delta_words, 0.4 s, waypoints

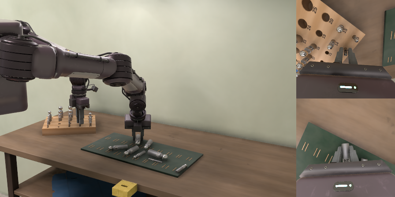R -36 562 1455, 0 91 42, 100 0 0, 23. L -312 529 1572, 0 100 0, 61 0 -79, 16. Base. Camera 586, 0 25 97, 100 -2 0

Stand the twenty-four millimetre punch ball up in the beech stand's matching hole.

R left 3 up 51 near 3 tipnear 4 cw 17 tipleft 7 close 22 L right 5 up 54 near 8 tipnear 1 ccw 1 tipright 2 B500500500
